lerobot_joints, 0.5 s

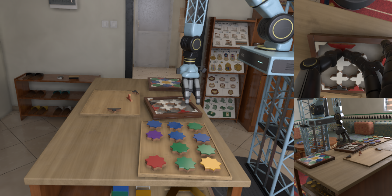R joints 2 38 4 139 -32 4 -70, 471 8 65, 0 0 -100, -21 98 0, 0, tips 0 -13 175, 30 94 177, 0 8 177, -30 94 176. Torso joints 586. Base. Camera 680 1173 466, 0 -94 -34, -100 -2 4
{"j1.pos": 2.5, "j2.pos": 37.9, "j3.pos": 3.9, "j4.pos": 138.7, "j5.pos": -32.0, "j6.pos": 4.2, "j7.pos": -69.8, "grip.pos": 0, "thumb_x.pos": 0.0, "thumb_y.pos": -12.8, "thumb_z.pos": 174.9, "index_x.pos": 30.3, "index_y.pos": 94.4, "index_z.pos": 176.7, "middle_x.pos": 0.0, "middle_y.pos": 8.1, "middle_z.pos": 177.1, "ring_x.pos": -30.3, "ring_y.pos": 94.0, "ring_z.pos": 175.9, "t1.pos": 586.1, "forward.pos": 0.0, "left.pos": 0.0, "turn_left.pos": 0.0}

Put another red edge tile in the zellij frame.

{"j1.pos": 2.5, "j2.pos": 38.4, "j3.pos": 3.9, "j4.pos": 138.2, "j5.pos": -32.2, "j6.pos": 4.4, "j7.pos": -70.0, "grip.pos": 0, "thumb_x.pos": 0.0, "thumb_y.pos": 1.1, "thumb_z.pos": 167.9, "index_x.pos": 30.3, "index_y.pos": 93.9, "index_z.pos": 176.7, "middle_x.pos": 0.0, "middle_y.pos": -13.4, "middle_z.pos": 165.1, "ring_x.pos": -30.3, "ring_y.pos": 94.0, "ring_z.pos": 176.9, "t1.pos": 586.1, "forward.pos": 0.0, "left.pos": 0.0, "turn_left.pos": 0.0}
